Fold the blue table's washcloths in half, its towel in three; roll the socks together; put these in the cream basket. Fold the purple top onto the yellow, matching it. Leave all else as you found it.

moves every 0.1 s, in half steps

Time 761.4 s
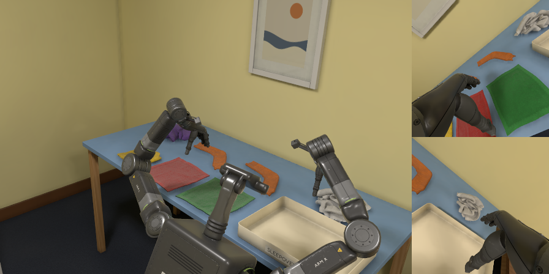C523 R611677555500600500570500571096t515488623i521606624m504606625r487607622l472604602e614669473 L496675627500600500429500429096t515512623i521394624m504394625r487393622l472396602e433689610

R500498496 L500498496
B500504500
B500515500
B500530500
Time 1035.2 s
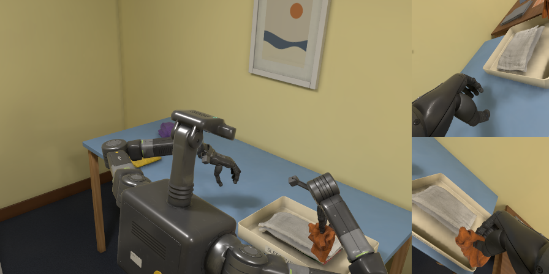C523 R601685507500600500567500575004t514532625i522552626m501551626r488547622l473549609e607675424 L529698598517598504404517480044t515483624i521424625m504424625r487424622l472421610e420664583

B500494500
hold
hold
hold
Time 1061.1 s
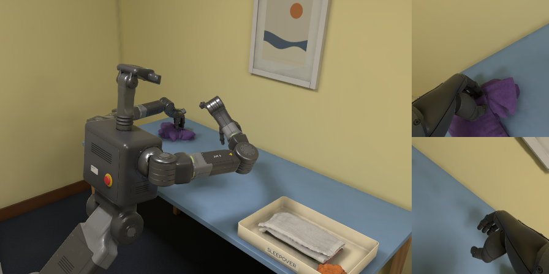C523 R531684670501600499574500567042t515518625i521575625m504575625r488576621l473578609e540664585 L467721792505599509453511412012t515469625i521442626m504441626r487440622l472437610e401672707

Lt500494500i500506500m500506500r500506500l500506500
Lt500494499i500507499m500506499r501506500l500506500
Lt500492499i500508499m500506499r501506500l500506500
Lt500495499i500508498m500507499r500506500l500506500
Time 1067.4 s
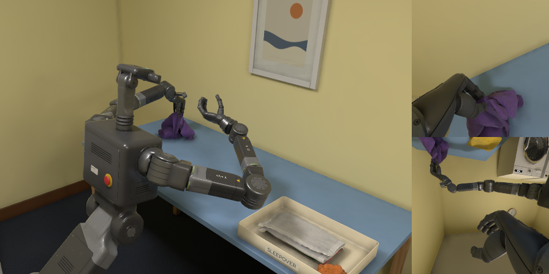C523 R512630659493430571409533524042t515518625i521575625m504576625r488576621l472578609e548678545 L468697790505599509453510412004t514467625i522449626m503447626r487451622l472451609e399662709

R584498492456504594500e498500458
R576514490456502592500e496500460
R568528488456502592500e496500460
R558536486458500588500
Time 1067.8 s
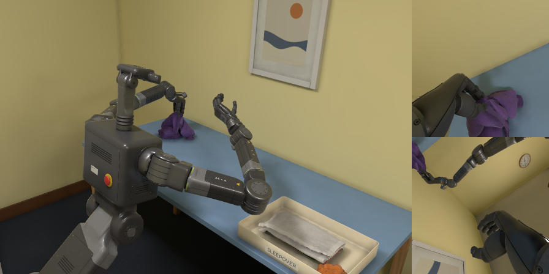C523 R529634659531464588405478524042t515518625i521575625m504576625r488576621l472578609e547677536 L468697790505599509453511412004t514467625i522449626m503447626r487451622l472451609e399662709

R546546486458498584500
R536550482460498580500
R524552478460498576500
R512552476462496572500e494494470
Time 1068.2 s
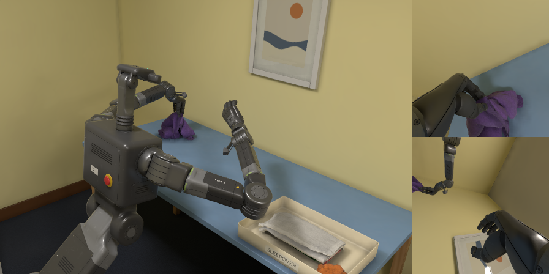C523 R537646656537511592429439535042t515518625i521575625m504576625r488576621l472578609e546676529 L468697790505599509453511412004t514467625i522449626m503447626r487451622l472451609e399662709

R504552476464496568500e494494472
R496550474466496562500e494496474
R490546472468496558500
R486540472470496552500
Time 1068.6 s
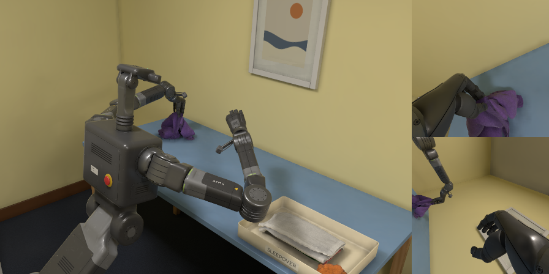C523 R537658651521546586459424551042t515518625i521575625m504576625r488576621l472578609e545675523 L468697790505599509453510412004t514467625i522449626m503447626r487451622l472451609e399662709

R482536474472496546500
R480530476476498542500e494502486
R480526476480498536500
R482520478482498530500
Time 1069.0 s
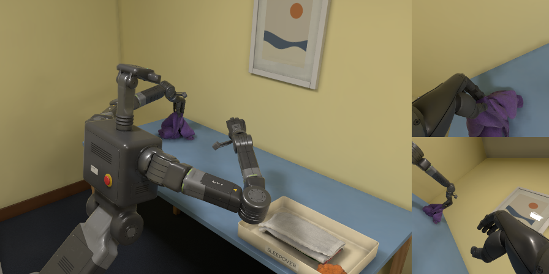C523 R532665646503564577481425563042t515518625i521575625m504576625r488576621l472578609e544674519 L468697790505599510453511412004t514467625i522449626m503447626r487451622l472451609e399662709

R484516482484496524500
R486512486488498518500
R490508490492498512500
R494502492496500508500
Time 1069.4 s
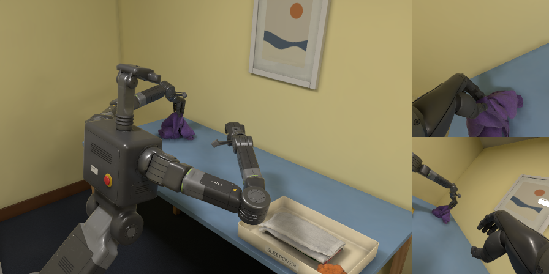C523 R529669643492570571490429570042t515518625i521575625m504576625r488576621l472578609e543673517 L468697790505599509453511412004t514467625i522449626m503447626r487451622l472451609e399662709

hold
hold
hold
L502464492504502498500
